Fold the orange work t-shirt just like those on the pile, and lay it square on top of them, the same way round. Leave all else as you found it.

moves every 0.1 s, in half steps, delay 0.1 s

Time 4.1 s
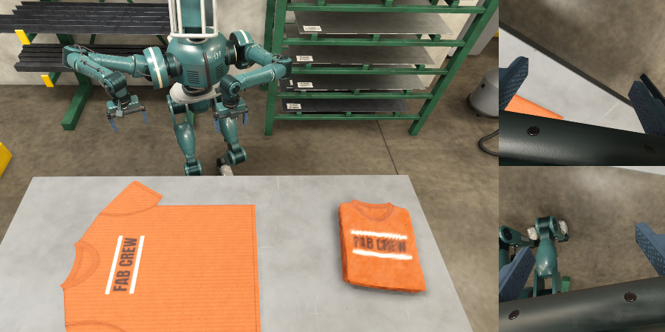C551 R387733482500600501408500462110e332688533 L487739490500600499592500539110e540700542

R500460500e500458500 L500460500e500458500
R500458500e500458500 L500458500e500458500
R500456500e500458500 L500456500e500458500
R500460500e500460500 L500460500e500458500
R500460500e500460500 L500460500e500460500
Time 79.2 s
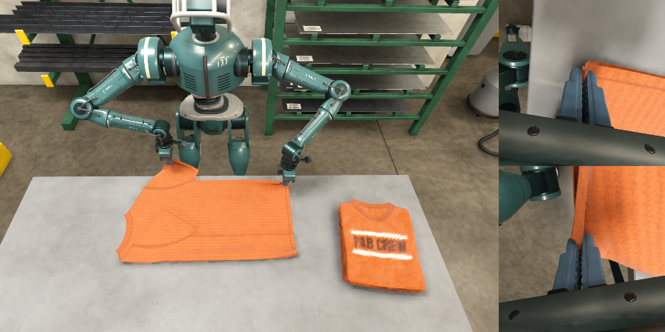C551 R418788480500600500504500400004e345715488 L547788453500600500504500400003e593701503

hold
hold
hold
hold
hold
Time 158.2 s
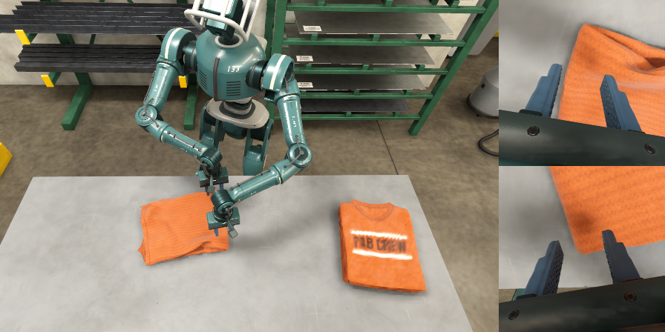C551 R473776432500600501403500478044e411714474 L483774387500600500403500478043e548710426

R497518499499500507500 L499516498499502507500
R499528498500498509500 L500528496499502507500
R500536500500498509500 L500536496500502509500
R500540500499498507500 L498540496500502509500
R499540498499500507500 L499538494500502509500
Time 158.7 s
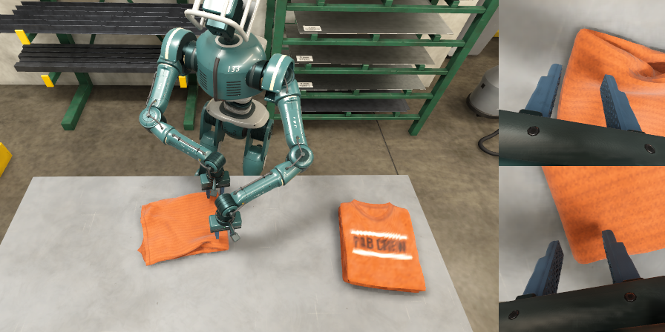C551 R473781432494600500403494477044e414715474 L483779387494600499402494479043e549713427

R499530498499500507500 L498532496499504507500
R498520501499498507500 L501522497499504507500
R498510501 L499510498
R499504498499500503500
hold
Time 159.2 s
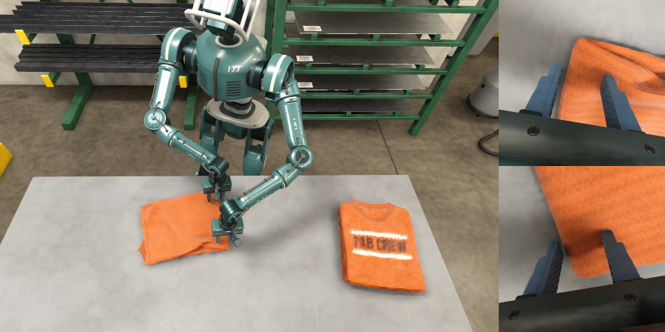C551 R472788432488599499404488476044e418718475 L483786385488599499402488482043e550716429

R500500500
L500502500
R498506501 L500508500
R498514501 L500514500
R498514501 L500512500
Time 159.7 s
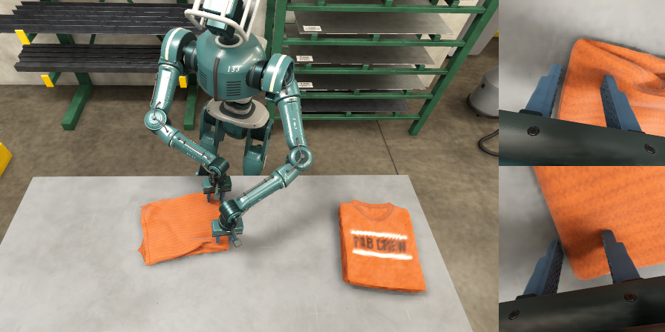C551 R472789432488599499404488476044e418718475 L483788385488599499402488482043e550717429

R500508500 L498508501
R500506500 L498506501
R500506500 L500506500
R500506500 L500506500
L500506500
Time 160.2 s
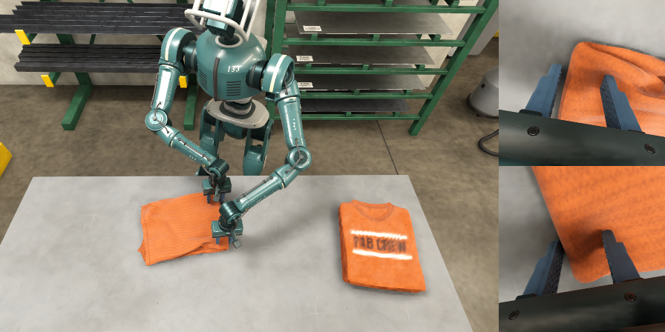C551 R472791432488599499404488476044e418719475 L482789385488599499402488482043e549718429

R497504499
hold
L500504500
R500504500
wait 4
R498504501502500499493 L500504500502500499494
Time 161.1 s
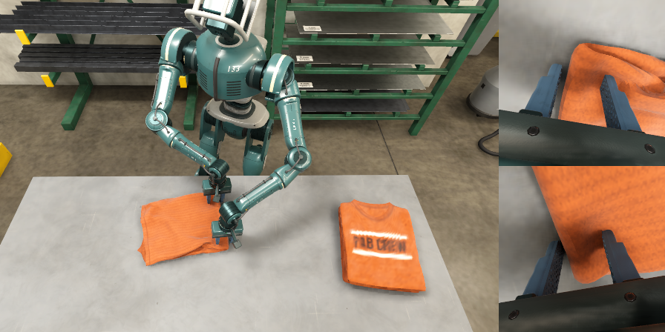C551 R472792432488599499404488476044e419719475 L482790386488599499402488482043e549718429

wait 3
L502506499
R500506500
hold
hold
L502508499
hold
hold
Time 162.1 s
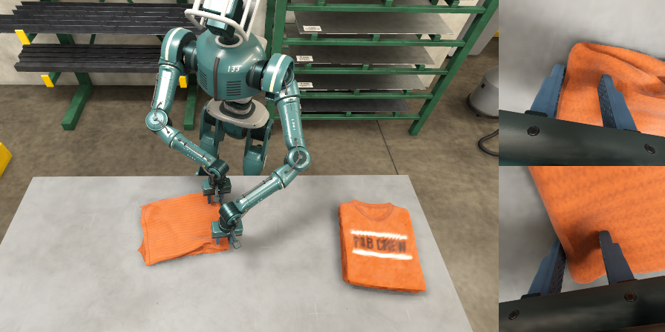C551 R472792432487599499404488476037e419719475 L482790385487599499402488482038e548718429

hold
hold
R500508500
hold
R500506500
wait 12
L502508499
hold
hold
hold
hold
hold
hold
hold
hold
hold
hold
R500508500
hold
hold
R500506500
hold
hold
hold
hold
hold
hold
hold
R500508500499500498490 L503508501500500500490
R500506500499500498490 L503508501500500500490
L502506499501498497490
R501508502502500499500 L502508499501498497500
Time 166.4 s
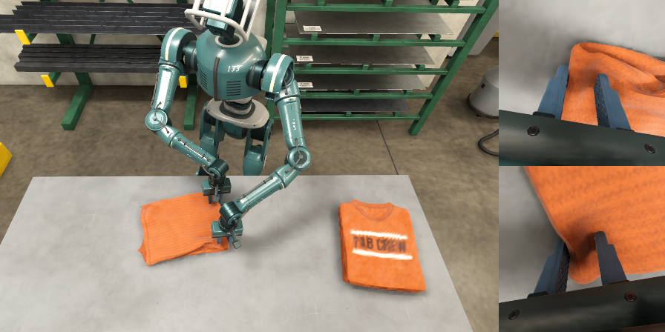C551 R472792432488599498404487476028e418719475 L482790386487599499403487482029e549718429

R501508502502500499494 L502510499501500497494
L504508500
R500508500
hold
R500506500502500499490 L502508499499500498490
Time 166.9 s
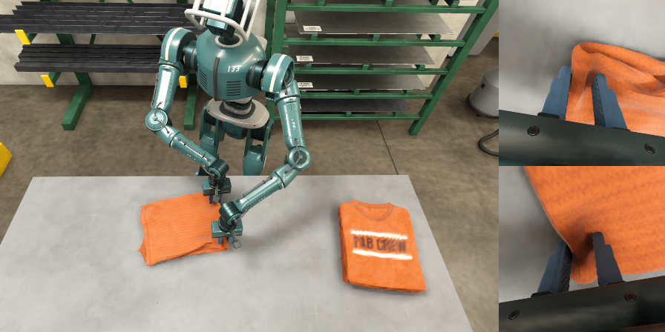C551 R472792432488599498404488476024e419719475 L482790386487599499403487482024e549718429

R500506500502500499490 L502508499499500498490
R501508502502500499492 L504510500502500499492
R501508502502500499492 L504508500502500499492
R501508502502500499495 L504508500502498499495
R501508502502500499495 L502508499501498497495
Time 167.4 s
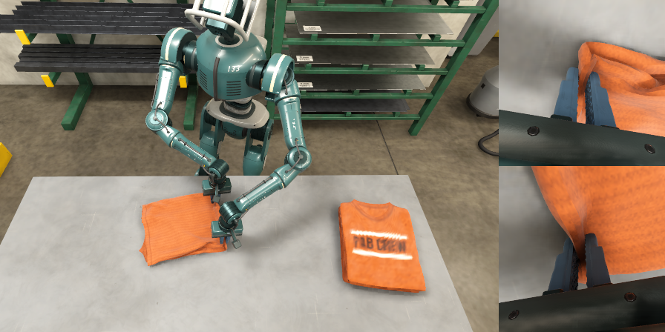C551 R472791432488599499404488476008e419719475 L482790386487599499402487482007e549718429

L502508499
hold
R499506503
hold
hold
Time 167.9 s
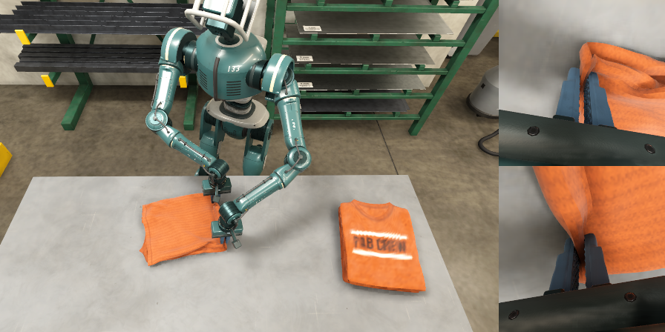C551 R472791432488599499404488476008e419719475 L482790386488599499403488481007e549718429

hold
R498500501501500497500 L502500499501500497500
R498492501502500495500 L500494500502500495500
R496482500501502493500 L497482499501498493500
R496470500501502493500 L495468498499498494500
R496462500499500494500 L493462499499500494500
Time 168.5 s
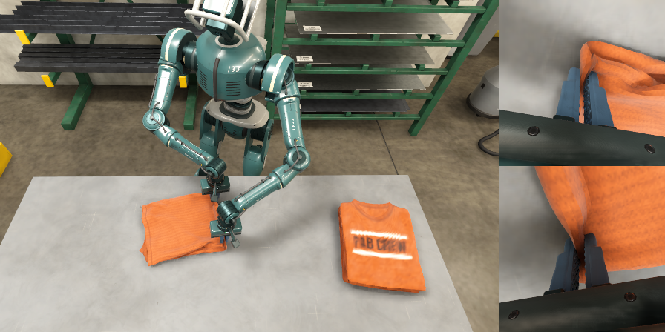C551 R471789432492600500403492477008e416719475 L482787385491600500402491480006e548717428

R496458500500500496500 L492460497501500493500
R491456500500500496500 L490458498
R488454498501500497500 L489452496501498497500
R488448497 L489448496
R488444497502500499500 L485442496499500498500
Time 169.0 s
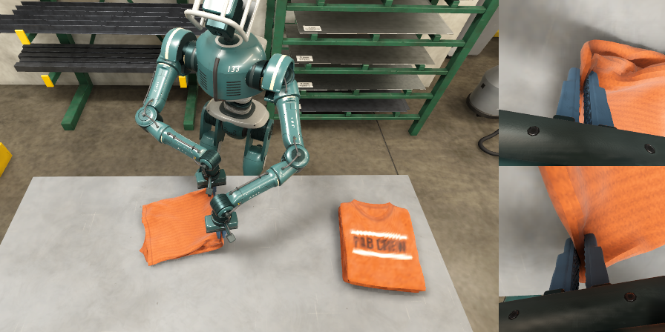C551 R469777431496600500403496477008e410715475 L480775385495600500402496480006e545712426

R485438496501500497500 L483438496
R481436497501502497500e476466495 L482434495501498497500
R481434497 L482434495501498497500
R483436496499500498500 L481436495
R484440498 L483440496499500498500
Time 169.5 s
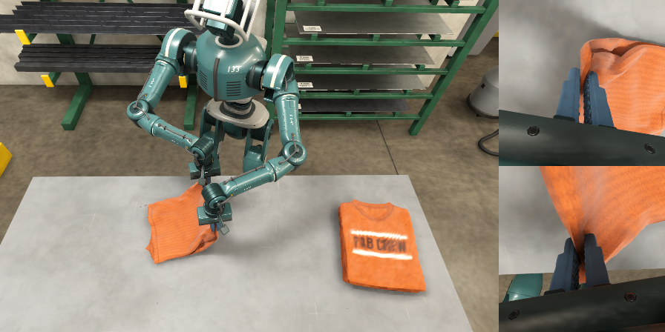C551 R465760430498600500403498478008e405707474 L475758384497600500402497479006e542706424

R486444497501500497500 L485444496500500496500
R488452497 L487452495e480468494
R488460498 L488460497
R493470499500502500500 L493472499499498498500
R496480500501502497500 L496482500
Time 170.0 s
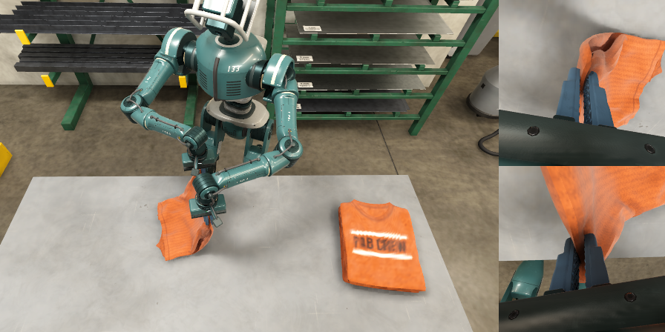C551 R461746429499600500403499478008e401701474 L471745383499600500402499479006e537698422

L497492499
hold
R500500500
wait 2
R500490500499498503500 L500488500
R500476500498496505500 L502476499497498503500
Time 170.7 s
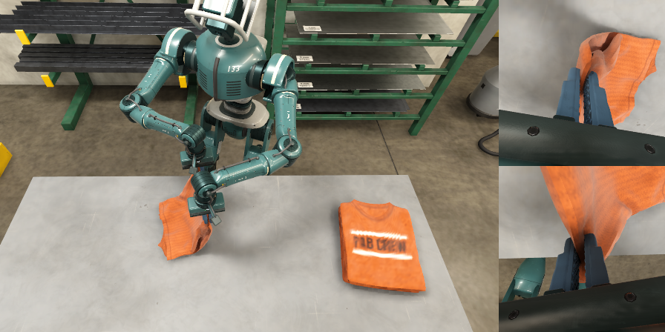C551 R461745429500600500402500478008e401700474 L471743383500600500402500478006e536697421

R499458503497496508500e501464493 L503456501496496506500
R499442503497496508500e499440492 L503442501499496507500
R499430503498496505500e499430494 L503428503499496507500
R499422503498496505500e503420497 L505422502498496505500e508476499
R499420503499498507500e504410500 L506420504498496505500e507466497
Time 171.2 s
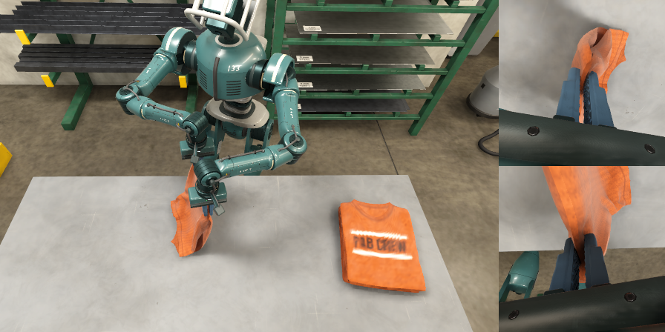C551 R460732429495600498403495475008e401688472 L472731383495600498403495475006e539692421

R499422503499498507500e510420502 L506424504498496505500
R499426503499496507500e509426507 L506426504498496505500
R498438505499494507500e508436509 L507438506498496505500
R497448503498492505500e506452508 L509448505498494505500e513472501
R497456503498490505500e504458509 L511456504498490505500e518468505
